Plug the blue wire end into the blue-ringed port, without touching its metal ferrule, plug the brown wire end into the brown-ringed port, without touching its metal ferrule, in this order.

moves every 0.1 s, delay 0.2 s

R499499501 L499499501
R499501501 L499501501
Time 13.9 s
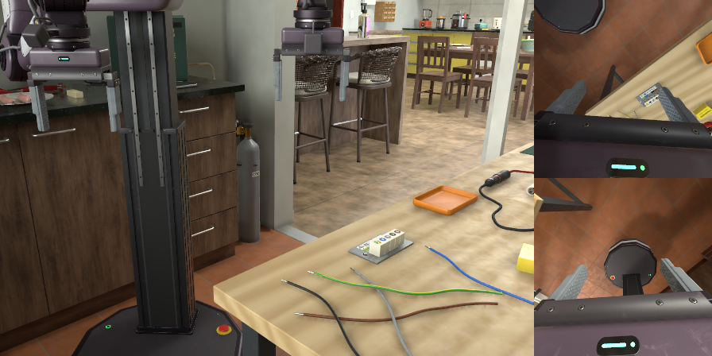C519 R425544447500600500400500504110e375521515 L523538482500600500600500496110e545423537

R499507501e501507499 L499507502e501509499
R499514502e501515499 L499514502e500516500
R499520502e501520499 L499519501e501522499
R499524501e501521500 L499524501e502526497
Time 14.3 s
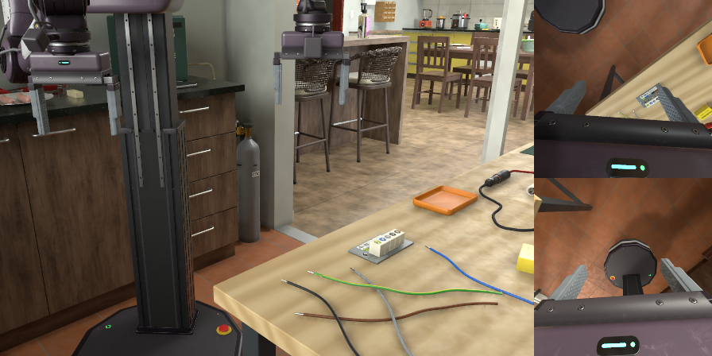C519 R425546447500600500400500504110e375522515 L523540482499600500600501496110e545425537

R499525501e501521500 L499524501e502526498
R499523501e501520500 L499522501e501524499
R499520501e501519499 L499519501e501522499
R499519501e501519499 L499519502e501521499
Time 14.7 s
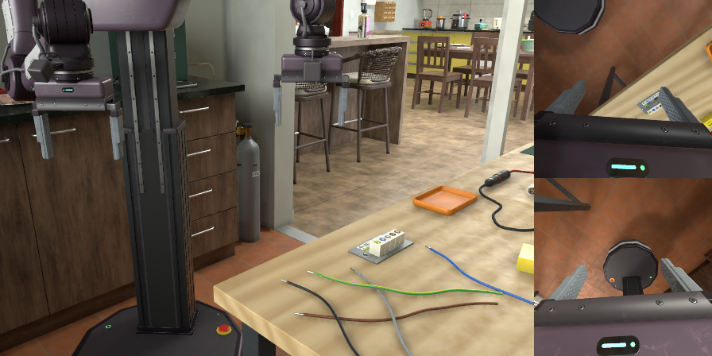C519 R425557447500600500400500504110e375531516 L523551482499600500600501496110e546435537

R499518501e502519499 L499518501e500521499
R499519501e502520499 L499518501e500521499
R499518501e501520498 L499518501e500521500
R499519501e501520498 L499520501e501523500
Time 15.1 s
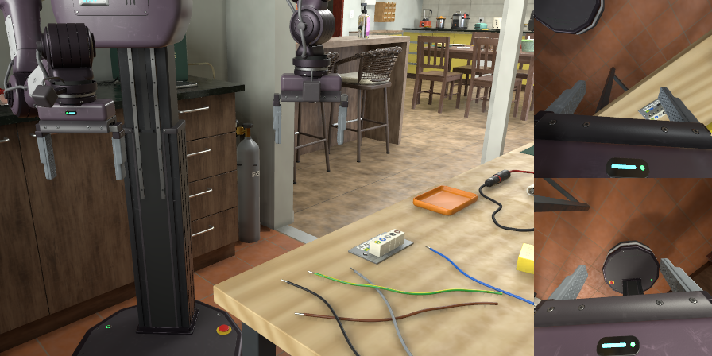C519 R425566447500600500400500504110e375540516 L523560482499600500600501496110e546444537

R499518501e501520498 L499518501e500522500
R499513501e502519497 L499512501e499517502
R499506501e502510497 L499505502
hold
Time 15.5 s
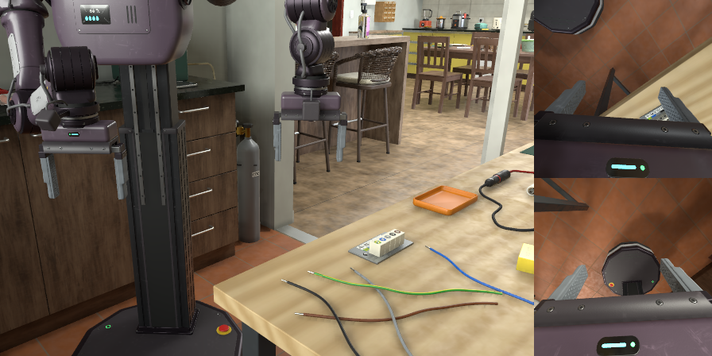C519 R425574447500600500400500504110e375550516 L523568482499600500600501496110e545453537

R499499501
hold
hold
L501501495500502500460
L502502489499504500460
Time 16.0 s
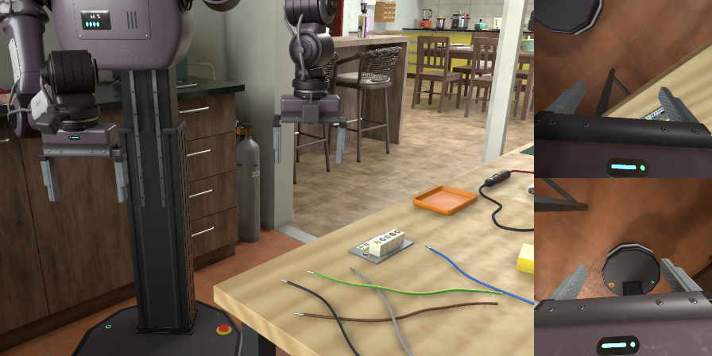C519 R425575448500600500400500504110e375552515 L523569482499600500600501496110e545454537

L505504479499508500460
L508506471498512499500
L509506471498512499460
L510505474498510499460
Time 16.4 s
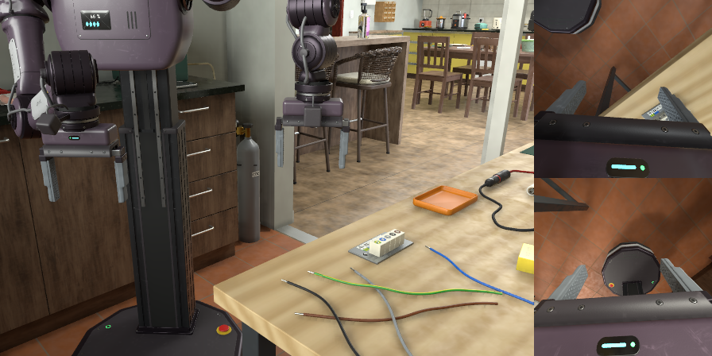C519 R425575448500600500400500504110e375552515 L524570476499600499599501489101e547459535

L510504475498510499460
L513504476498510499460
L526506473498514499469e500569496
L538508470498520499500e495558488
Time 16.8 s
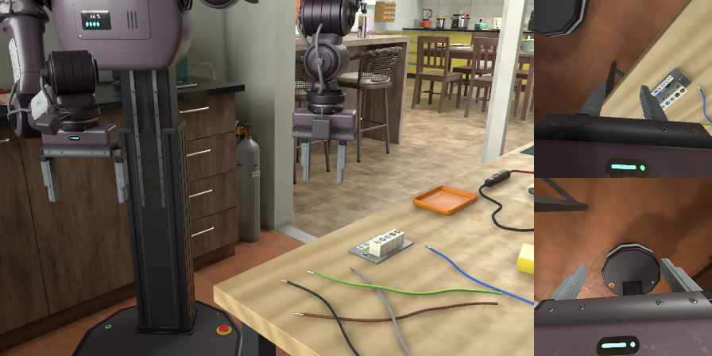C519 R425575447500600500400500504110e375552515 L529573463500600497596499472044e550474531

L539507474499528499500e494530482
L536504481499535499500e496509483
L530501487499539499500e497503485
L525500492499540498500e496505486
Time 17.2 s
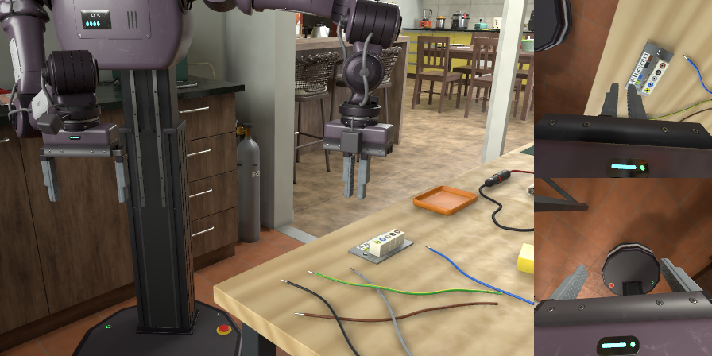C519 R425575447500600500400500504110e375552515 L544576451499600495583498445013e549495527

L522500494500540498500e495505485
L521502495500540498500e495504484
L520502494500540498500e495502482
L520502495500540498500e494503480
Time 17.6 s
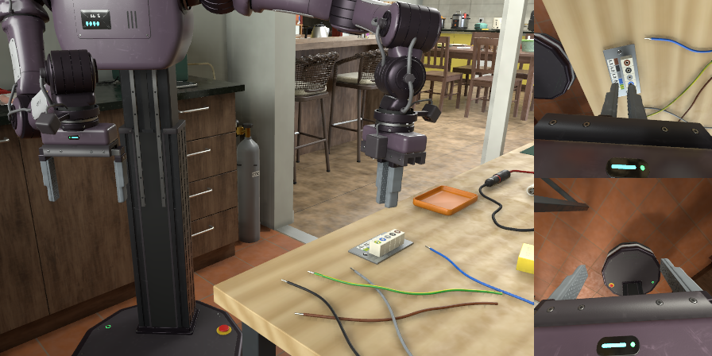C519 R425575447500600500400500504110e375552516 L556577446497600496538497407013e548496521

L520502494500541499500e492502478
L520504495501541499500e489502475
L520505494500540498500e489502474
L518507495500540498500
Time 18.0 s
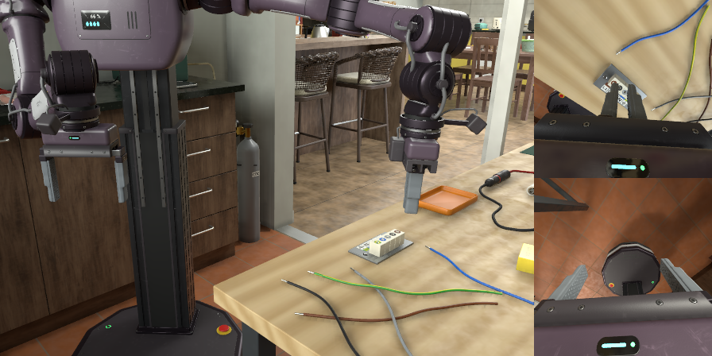C519 R425575447500600500400500504110e375552515 L565579443496600498477498403013e545497513

L516510496500538498500
L514515497500534499500
L509521499500525499500
L503524500500515499500
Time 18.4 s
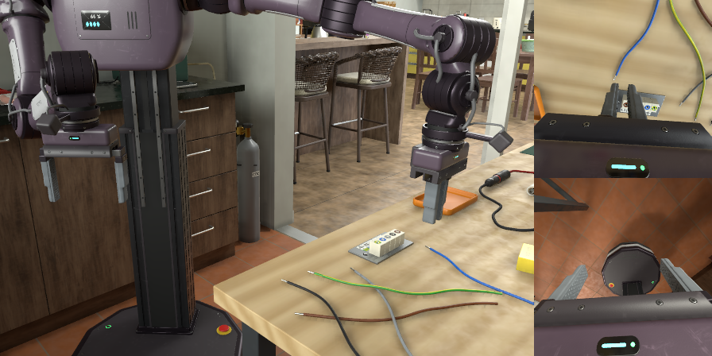C519 R425575447500600500400500504110e375552515 L574583440498600501427499432013e540498503

L500520502500507499500
L498511502
L498504503
hold
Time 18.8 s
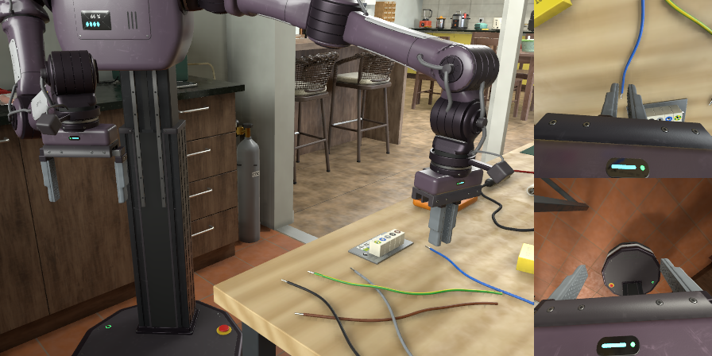C519 R425575447500600500400500504110e375552515 L577593439499600502411500454013e533501493

hold
hold
hold
L496501504
L495503505
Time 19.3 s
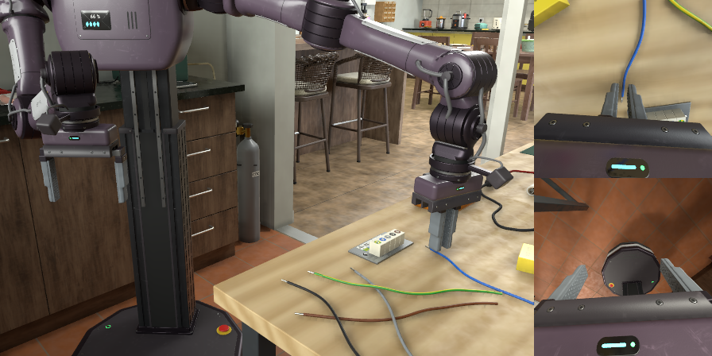C519 R425575447500600500400500504110e375552516 L577594439499600501411500454013e531502491

L495504505
L496504504
L497503503
L497502502
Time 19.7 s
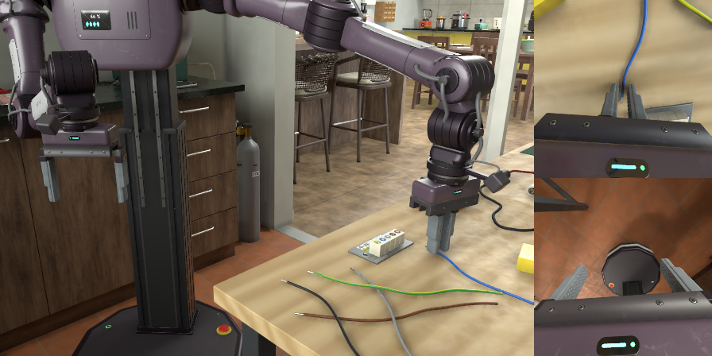C519 R425575447500600500400500504110e375552515 L576596440499600502411500453013e532503493

L497500502
hold
hold
L497500502500500500487
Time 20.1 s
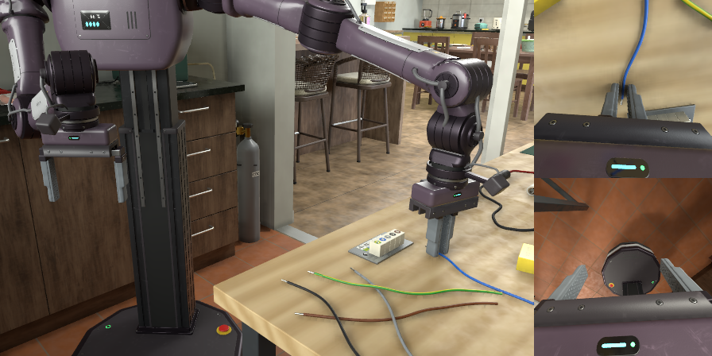C519 R425575448500600500400500504110e375552515 L576597440499600501411500453012e530503490

Le499500499
hold
hold
hold
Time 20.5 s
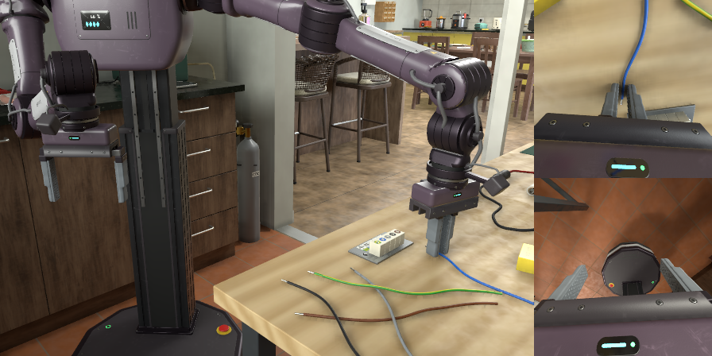C519 R425575448500600500400500504110e375552515 L576597440499600502411500454012e530503490

hold
hold
hold
L495499504e505503507
L496493504499500499500e515505519
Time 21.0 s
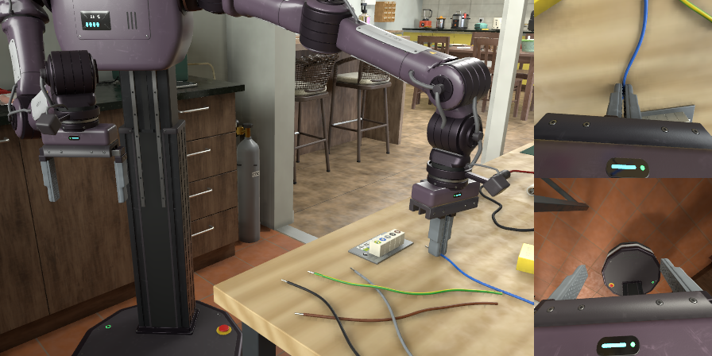C519 R425575447500600500400500504110e375552515 L576597440499600501411500453002e530503490

L499489503496500498500
L501485503493499495500
L499485503492498494500
L497485502491498494500
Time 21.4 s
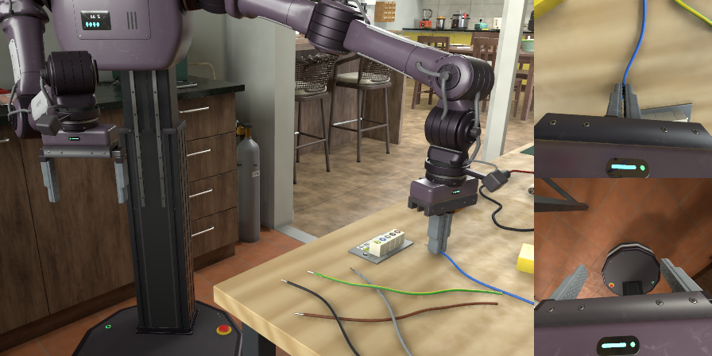C519 R425575447500600501400500504110e375552515 L576595440501600499412500453002e536504499

L496485500488499493500
L497484500486499491500
L496483501484498489500
L492481500480497486500
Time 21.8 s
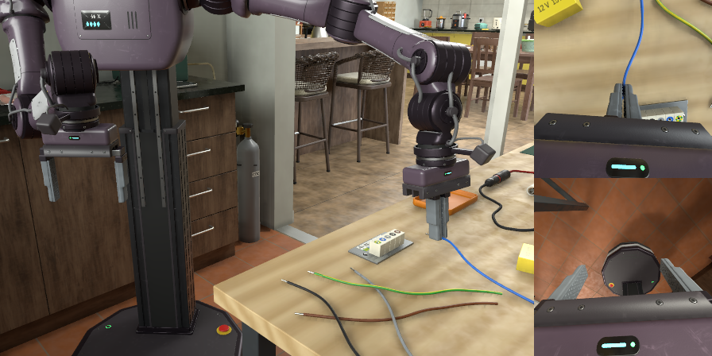C519 R425575448500600500400500504110e375552516 L576589440512598485413503451002e546499518

L486480500477497484500
L480483501476497484500
L477487501476497485500
L477491500477497485500
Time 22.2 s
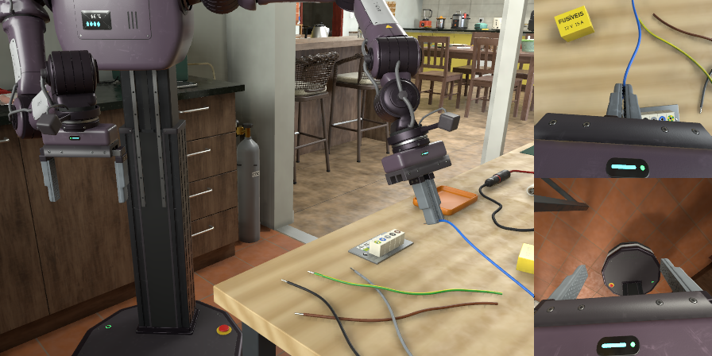C519 R425575448500600500400500504110e375552515 L573582440532586460416506446002e551482533

L479494500478497485500
L482496500481497487500
L483497500484497489500
L485497500485498489500
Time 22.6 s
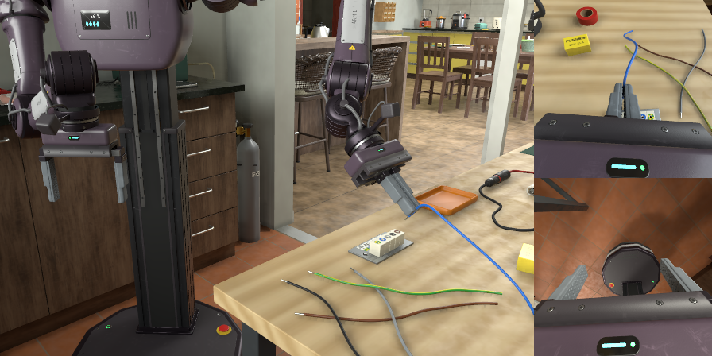C519 R425575447500600500400500504110e375552515 L564578440551559437420505440002e551478534

L485499501485498488500
L485500501485497488500
L485502501484497488500
L488507500486498489500e475563495
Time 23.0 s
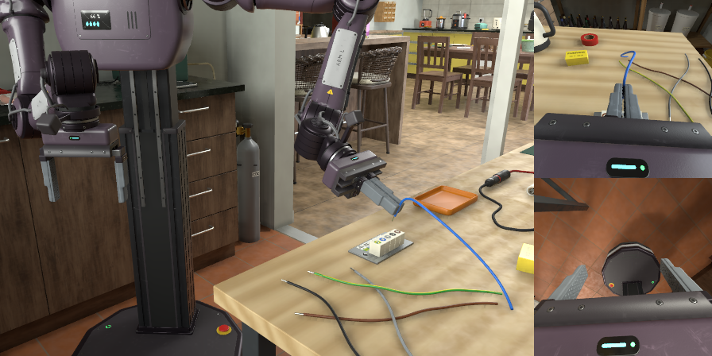C519 R425575447500600500400500504110e375552515 L557577440561535428423502436002e550495532

L491511500489498490500e474554499
L495511501493498494500e481535501
L497508501497499497500e489518501
Le496507501
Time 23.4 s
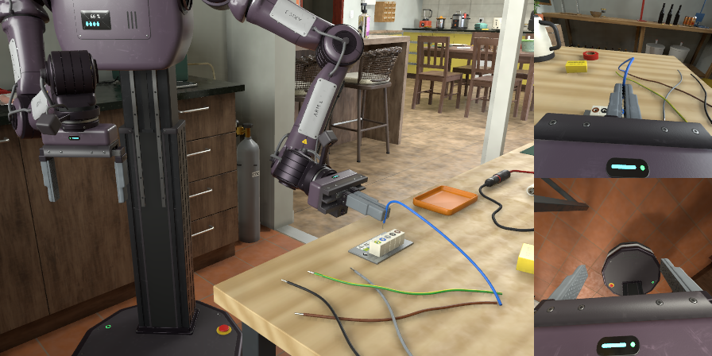C519 R425575447500600500400500504110e375552515 L553580440567511426426500433002e541520530

hold
hold
hold
hold
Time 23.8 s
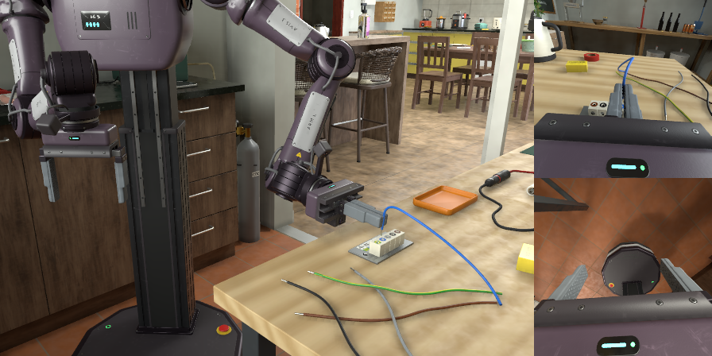C519 R425575447500600500400500504110e375552515 L552582440568507427427500432002e538525531

hold
L498498501
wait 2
L499499501
L501500500
L502502499
Le498503504
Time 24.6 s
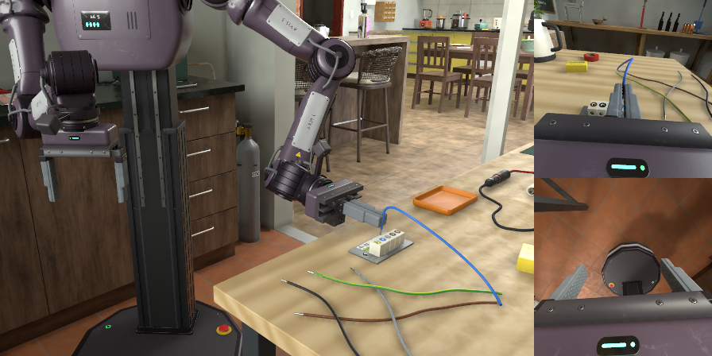C519 R425575447500600500400500504110e375552515 L552582440568507427427500432002e538525531

L500500501
hold
L499499501
hold
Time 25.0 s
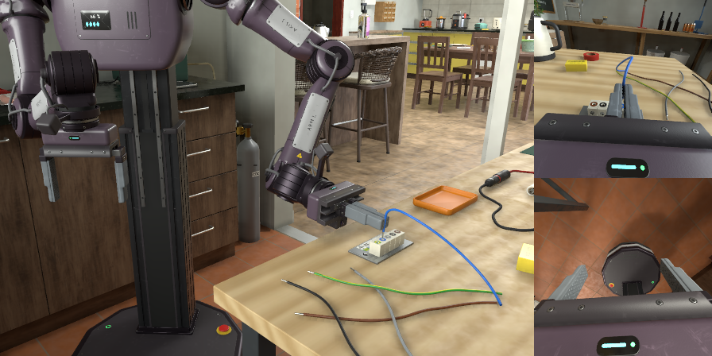C519 R425575447500600500400500504110e375552515 L553583440568507427427500432002e537526532

hold
L500498500e499502504
Le499502505
L499500501
L499501501e497504504
L499502501e496505505
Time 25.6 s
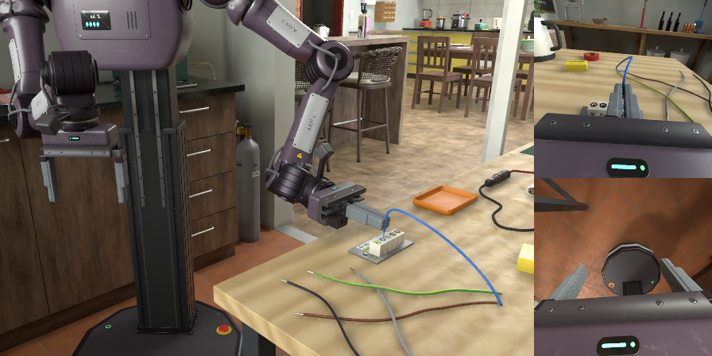C519 R425575447500600500400500504110e375552515 L553583440568507427427500432002e537526533

L499503501e496505504
L498503501e496506504
L498504502e496506504
L498506502e496506504
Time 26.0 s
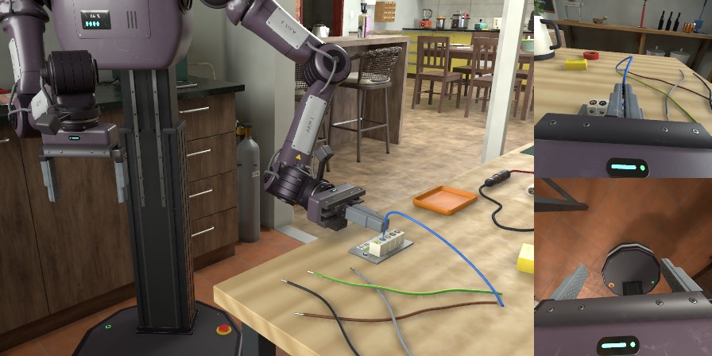C519 R425575447500600500400500504110e375552515 L553584440568507427427500432003e536528535

L498507502e496506504
L498507502e495506504
L498508502e495506504
L498508502e497504503
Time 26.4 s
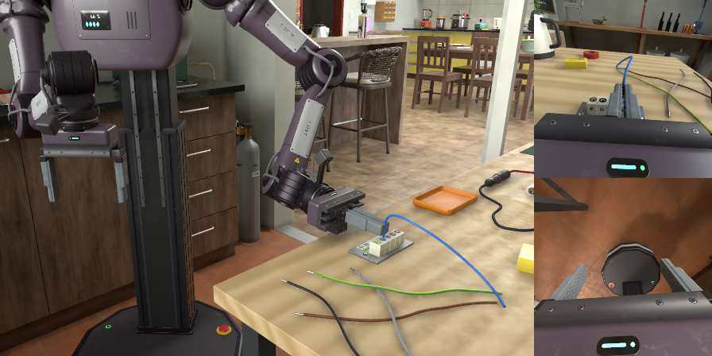C519 R425575448500600500400500504110e375552515 L553586440568506427427500432002e534531536

L498506502
hold
hold
L498503502502501501510
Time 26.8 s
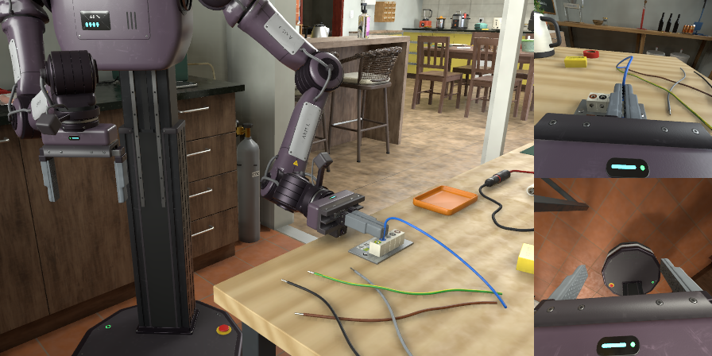C519 R425575448500600500400500504110e375552515 L553587440568505427427500432002e532533537

L498501502e501499504
L498500502e499500504
hold
hold
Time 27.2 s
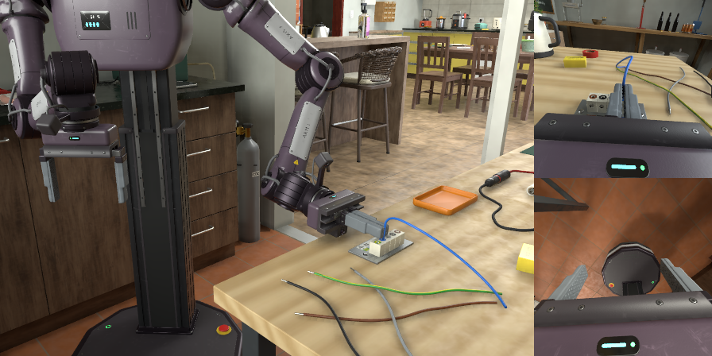C519 R425575447500600500400500504110e375552515 L553587440567506426426500433002e533533538

hold
hold
hold
L496498504
L492495508500499501500e499501507
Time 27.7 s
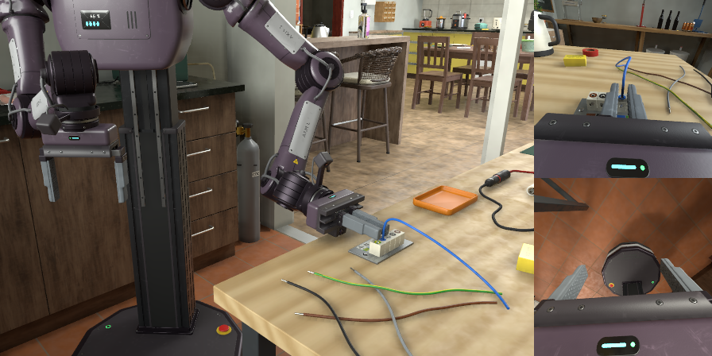C519 R425575447500600500400500504110e375552515 L553587440567507426426500433012e532532539

L489486512502498504500e503496515
L488476511504497507500e508489519
L488468501507495514500e513483513
L485466487511492521500e515480500
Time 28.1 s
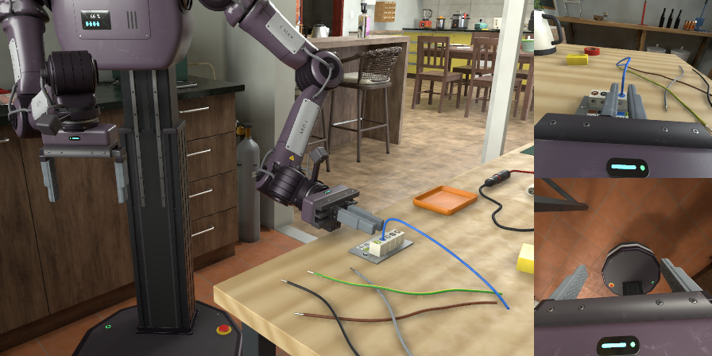C519 R425575447500600500400500504110e375552515 L550585443568510427427499431012e533532542

L479474473514491524500e506493489
L476484464514491524500e486520486
L476490461514491525500e462546481
L476493461514490525500e445554465
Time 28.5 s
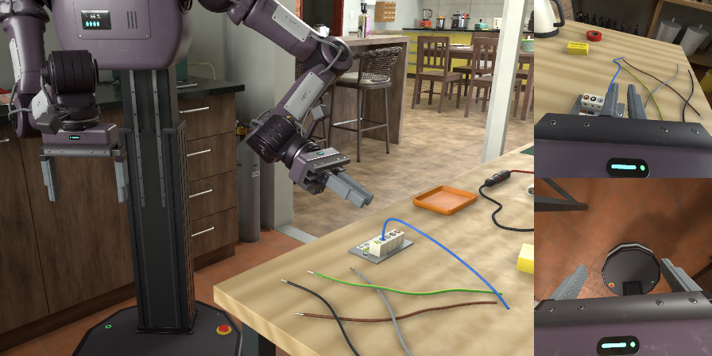C519 R425575448500600500400500504110e375552515 L543572438568540439436491424012e538526543

L476498461515491525500
L475501459514491526500
L475503459514491526500
L475505460514491526500
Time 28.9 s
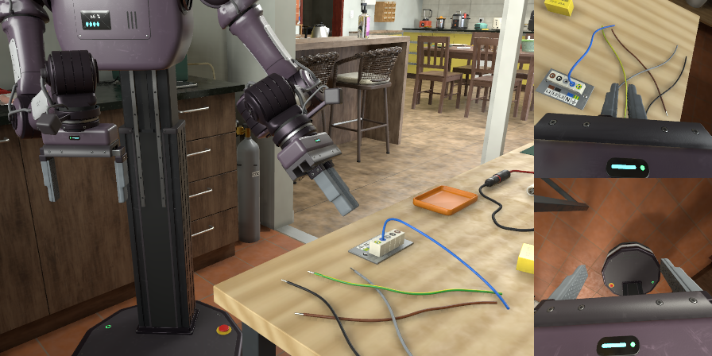C519 R425575448500600500400500504110e375552515 L534570420554575461453488413012e518545527

L477509463513492524500
L480514467512492522500
L485523476510493520500
L491533486508493517500
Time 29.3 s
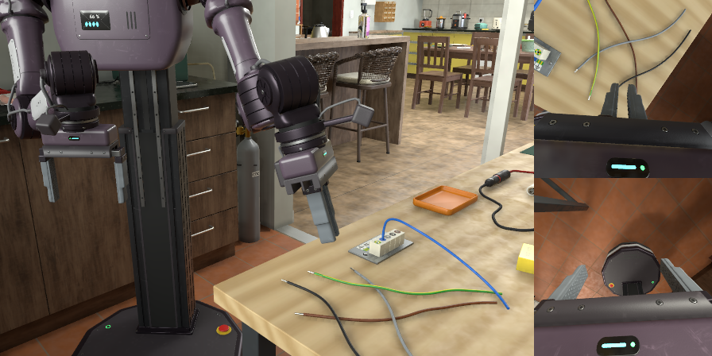C519 R425575447500600500400500504110e375552515 L524573402524596485469493405012e498542496

L495536495506495511500
L499531500502498504500e502486490
L501522502e503495497
L502513503499499500500e502496497
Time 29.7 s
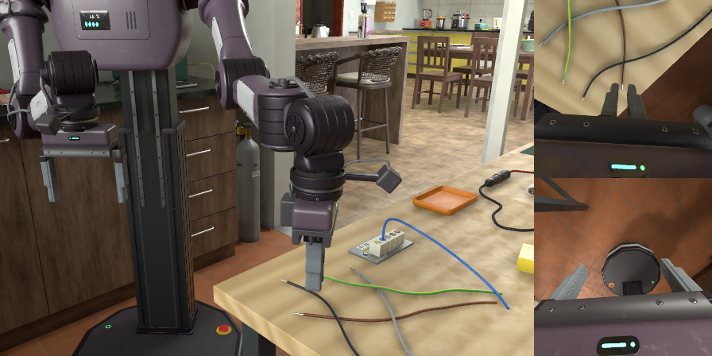C519 R425575447500600500400500504110e375552515 L518586394499600500479500402012e491528480

L501505502
hold
hold
L500499502
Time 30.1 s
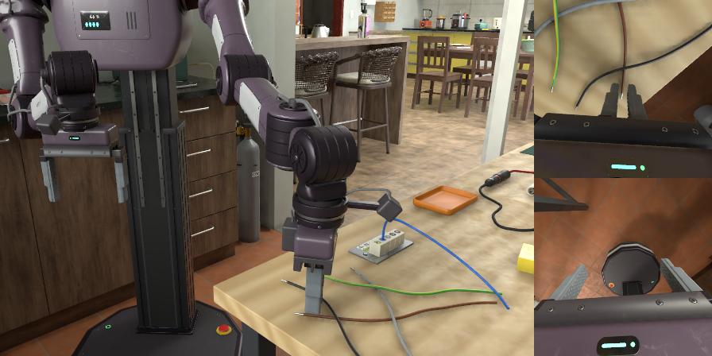C519 R425575448500600500400500504110e375552515 L518594394498600500480500402012e491527479

hold
hold
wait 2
L499498503
hold
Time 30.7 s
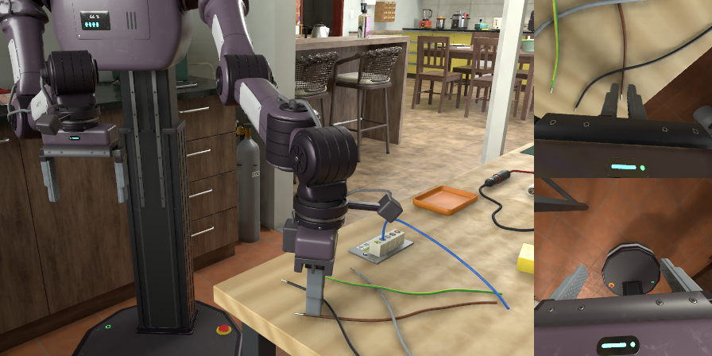C519 R425575447500600500400500504110e375552515 L519594394498600500480500402012e491527479

L499498503
hold
hold
L499502501
L500505501
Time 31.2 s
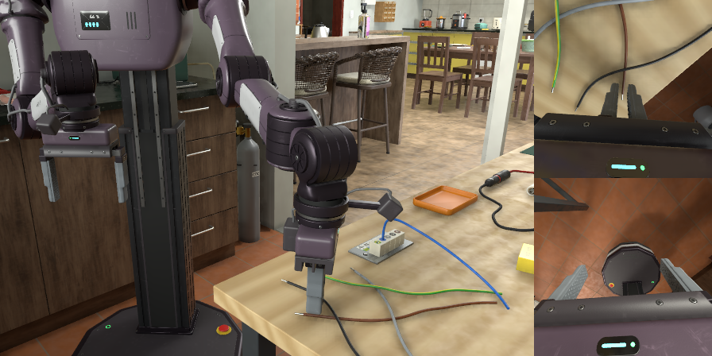C519 R425575447500600500400500504110e375552515 L519594394498600500480500402012e491528480

L500505501500500499500
L499504502
L499503502
L499502502
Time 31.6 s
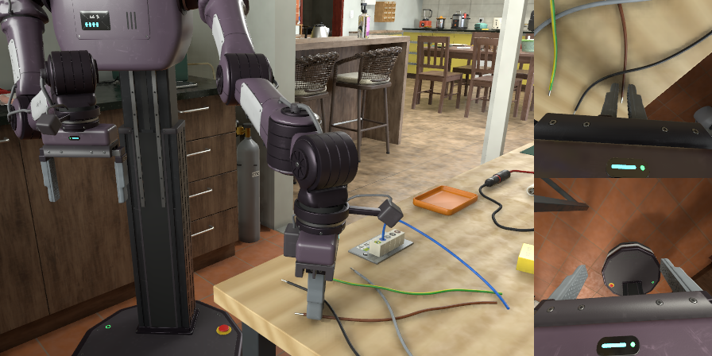C519 R425575447500600500400500504110e375552515 L519596394498600500480500402012e492526479

L499500502
hold
L499500503500500500487
hold
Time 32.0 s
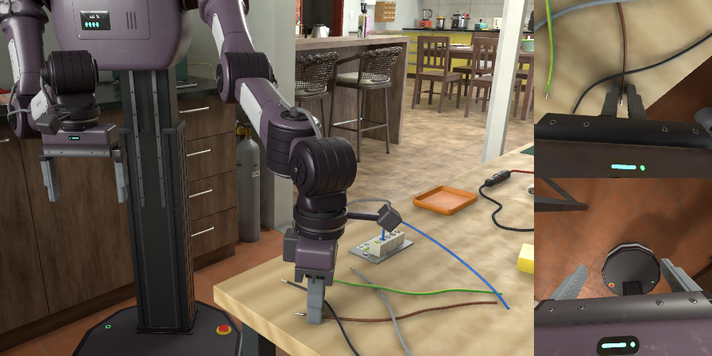C519 R425575448500600500400500504110e375552515 L519597394499600500480500402013e492526479

hold
hold
hold
hold
L496497505500502500500
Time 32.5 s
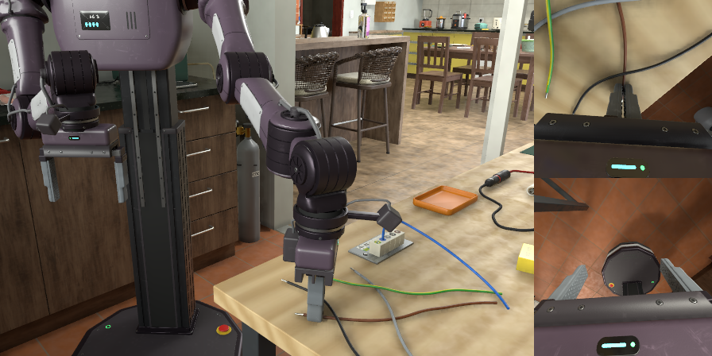C519 R425575447500600500400500504110e375552515 L519597394499600500480500402002e492526479

L493494509500505500500
L485492516500510500500
L477494524500515500500
L469497533500519500500
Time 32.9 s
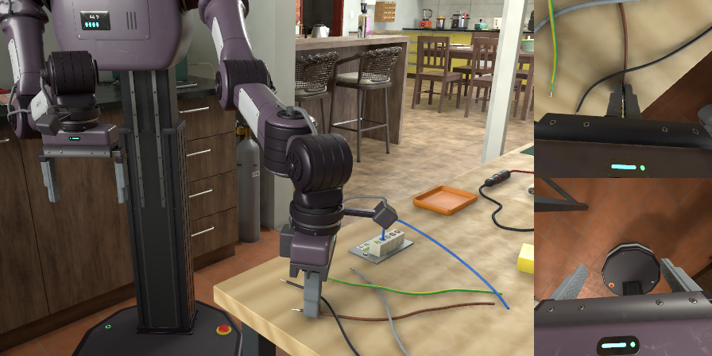C519 R425575447500600501400500504110e375552515 L517596396499600500475500403002e491530481

L465498539501523500500
L467499545501525500500
L472499549501524500500
L479500553501520500500
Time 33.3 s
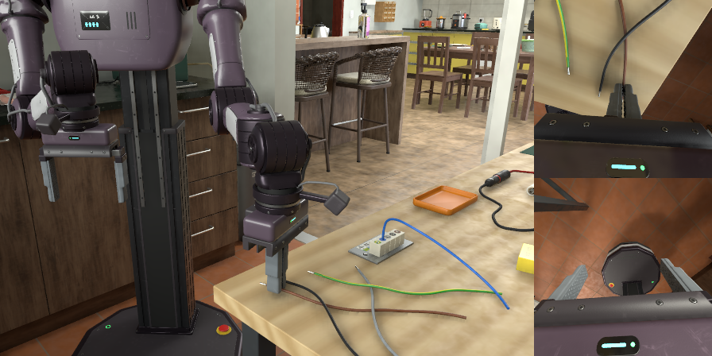C519 R425575448500600500400500504110e375552515 L504595410499600500446500416002e485545496

L486500555500514501500
L491500556500507501500
L493498556501503500500
L495486548501501499500e496505540
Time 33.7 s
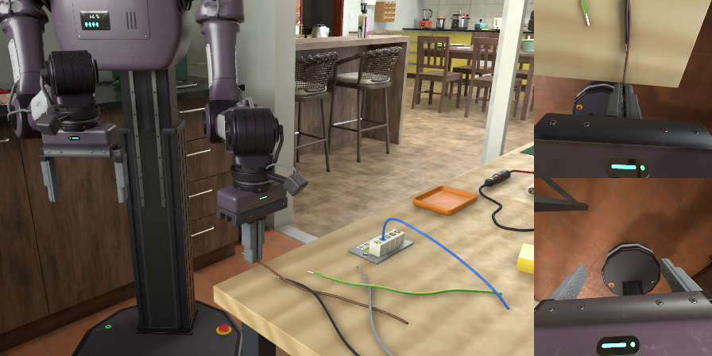C519 R425575447500600500400500504110e375552515 L496595433499600500427499432002e479556518

L497472538499500498500e501502530
L501459521494500494500e509500521
L509453507488500489500e520499516
L525459498483500484500
